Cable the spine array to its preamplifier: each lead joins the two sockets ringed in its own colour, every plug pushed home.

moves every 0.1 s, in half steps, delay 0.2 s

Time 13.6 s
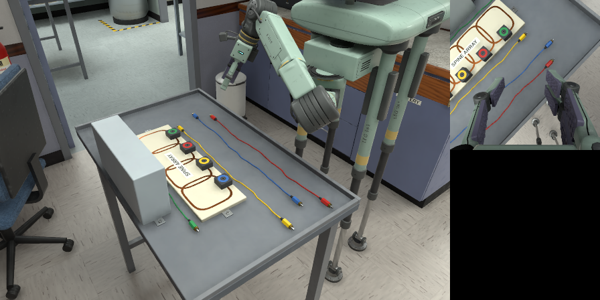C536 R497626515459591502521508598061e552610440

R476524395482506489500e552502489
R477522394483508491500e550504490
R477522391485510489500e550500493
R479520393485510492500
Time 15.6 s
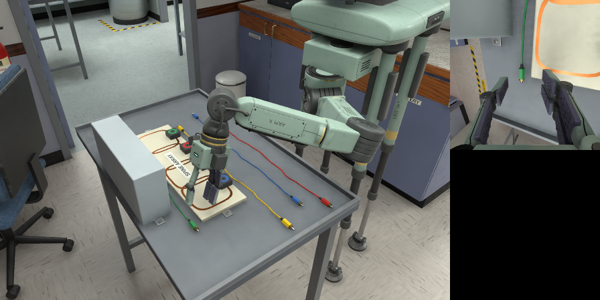C536 R479656412476593474576535554054e580626431

R499498501500500500500
R499500501
R496504498501500499468
R485518486512500489500
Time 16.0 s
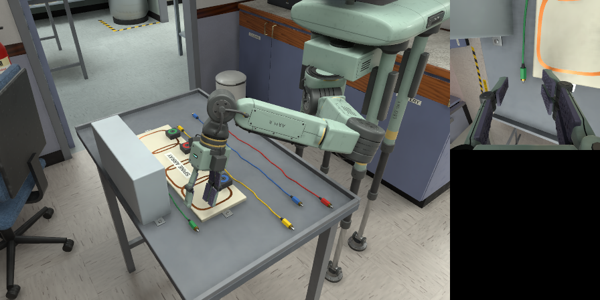C536 R479656411475593474577536553054e580627431

R474536477522502480500
R473546476527504476500
R477548480528502477500
R486540488516502485500
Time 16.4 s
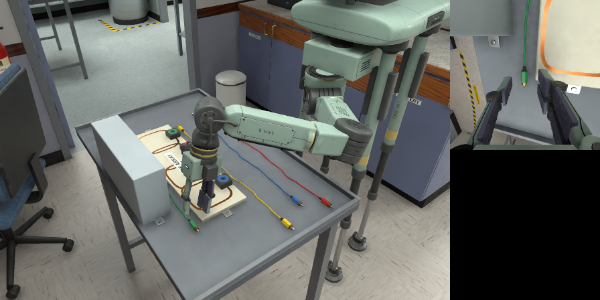C536 R475661408484597484580522556037e573627431

R495534494
R499524499
R499516499
R499510499
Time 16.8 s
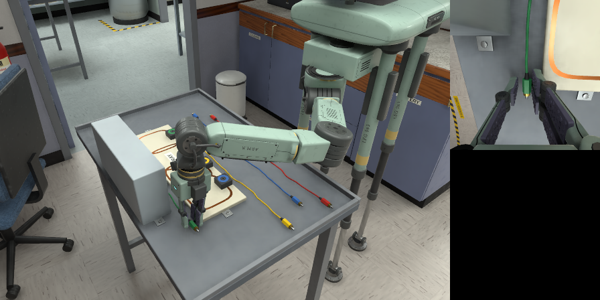C536 R473669406493600495582509556022e562630432

hold
hold
R499506499500498500500
R500504500500498500478
hold
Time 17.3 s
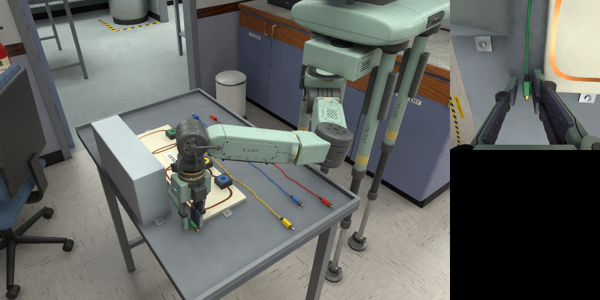C536 R473670406492600495582509556022e562631432

hold
R499502499
hold
hold
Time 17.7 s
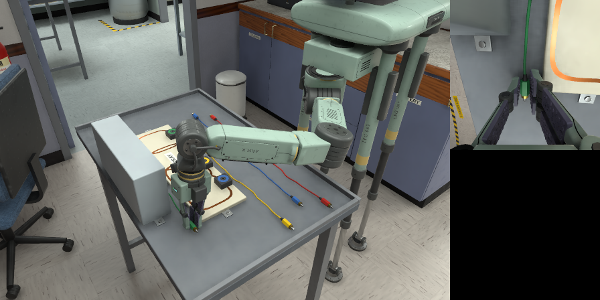C536 R473670406493600495582509557014e562631432

hold
hold
hold
hold
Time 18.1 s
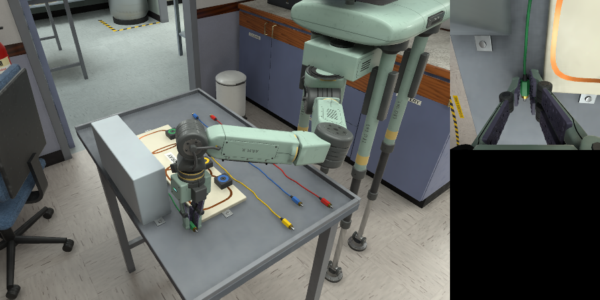C536 R473670406492600495582509557013e562631432

R511484503499504499500
R523464511500508494500
R541446528503516492500e522454504
R557440548509524486500e533430510
